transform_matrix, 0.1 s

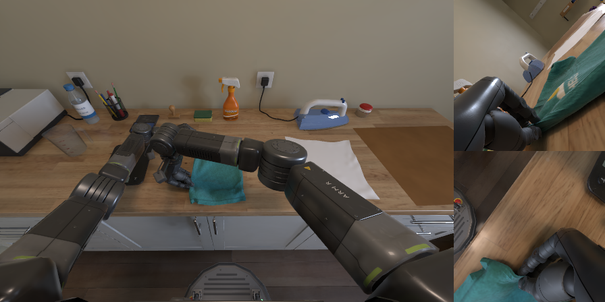R 394 141 937, 0 -58 -82, 4 82 -58, 0, tips 14 39 125, 22 52 126, 5 52 125, -13 47 122, -28 49 109. L 609 137 936, 26 -57 -78, -6 80 -60, 0, tips 15 -38 125, 21 -53 126, 4 -52 125, -13 -47 122, -27 -49 109. Base. Head 0 48. Camera 73 3 1480, 67 0 -74, 0 -100 0
right matrix: -0.999 0.037 0.003 0.394 0.028 0.817 -0.576 0.141 -0.024 -0.575 -0.818 0.937; gripper: 0.000; thumb: 0.014 0.039 0.125; index: 0.022 0.052 0.126; middle: 0.005 0.052 0.125; ring: -0.013 0.047 0.122; little: -0.028 0.049 0.109
left matrix: -0.963 -0.058 0.262 0.609 -0.203 0.795 -0.571 0.137 -0.176 -0.603 -0.778 0.936; gripper: 0.000; thumb: 0.015 -0.038 0.125; index: 0.021 -0.053 0.126; middle: 0.004 -0.052 0.125; ring: -0.013 -0.047 0.122; little: -0.027 -0.049 0.109
base: 0.000 0.000 0.000
head: -0.001 0.836

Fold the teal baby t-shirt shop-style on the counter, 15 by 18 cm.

right matrix: -0.999 0.038 0.004 0.394 0.028 0.817 -0.576 0.141 -0.025 -0.575 -0.818 0.937; thumb: 0.018 0.065 0.114; index: 0.020 0.039 0.121; middle: 0.004 0.046 0.123; ring: -0.013 0.048 0.122
left matrix: -0.963 -0.064 0.261 0.609 -0.208 0.795 -0.570 0.137 -0.171 -0.603 -0.779 0.936; gripper: 0.001; thumb: 0.017 -0.063 0.115; index: 0.020 -0.038 0.120; middle: 0.004 -0.046 0.123
head: -0.004 0.834
